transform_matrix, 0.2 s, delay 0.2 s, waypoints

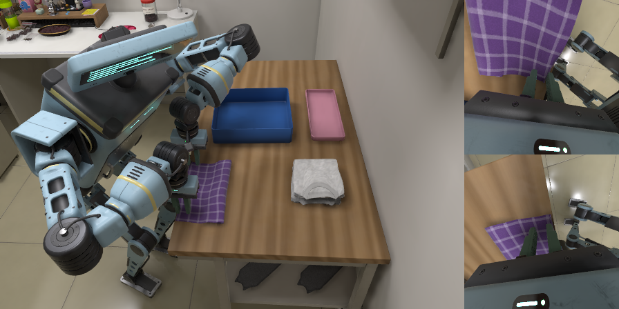R 404 -164 34, 1 0 -100, -94 -33 -1, 20. L 328 30 34, 0 0 -100, -94 -33 0, 20. Base. Camera 871 -722 874, -34 66 -67, 91 42 -5
right matrix: 0.328 -0.945 0.012 0.404 -0.945 -0.328 0.000 -0.164 0.004 -0.012 -1.000 0.034; gripper: 0.020
left matrix: 0.328 -0.945 -0.002 0.328 -0.945 -0.328 0.000 0.030 -0.001 0.002 -1.000 0.034; gripper: 0.020
base: 0.000 0.000 0.000

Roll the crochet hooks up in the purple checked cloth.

right matrix: 0.328 -0.945 0.012 0.439 -0.945 -0.328 0.000 -0.152 0.004 -0.012 -1.000 0.064; gripper: 0.065
left matrix: 0.328 -0.945 -0.002 0.366 -0.945 -0.328 0.000 0.043 -0.001 0.002 -1.000 0.064; gripper: 0.062
